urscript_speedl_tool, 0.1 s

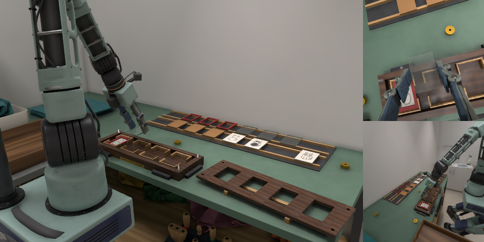R -171 424 1107, 26 90 34, 79 0 -62, 55. Base. Camera 512, -1 35 94, 100 3 0

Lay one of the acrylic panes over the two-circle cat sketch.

speedl(in_tool([-0.129, -0.183, -0.028, 0.00, 0.00, 0.00]), a=5)
rq_move(167)
set_base([0.000, 0.000, 0.00])
